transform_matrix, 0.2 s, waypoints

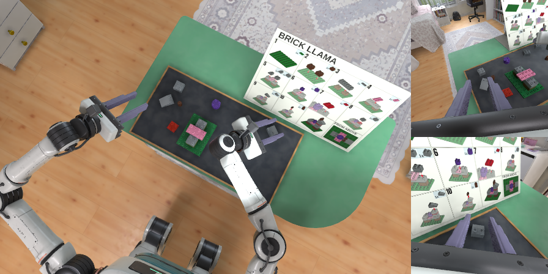R 711 -143 851, 60 -55 -57, -68 -73 0, 45. L 585 298 966, 73 -31 -61, -39 -92 0, 41. Camera 418 -13 1877, 16 8 -98, 40 -92 -1
right matrix: 0.421 -0.678 0.602 0.711 -0.390 -0.735 -0.555 -0.143 0.819 -0.002 -0.574 0.851; gripper: 0.045
left matrix: 0.566 -0.387 0.728 0.585 -0.238 -0.922 -0.305 0.298 0.789 -0.001 -0.614 0.966; gripper: 0.041

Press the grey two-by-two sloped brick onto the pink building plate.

right matrix: 0.420 -0.678 0.603 0.711 -0.391 -0.735 -0.554 -0.143 0.819 -0.003 -0.574 0.835
left matrix: 0.566 -0.387 0.728 0.585 -0.238 -0.922 -0.305 0.298 0.789 0.000 -0.614 0.965
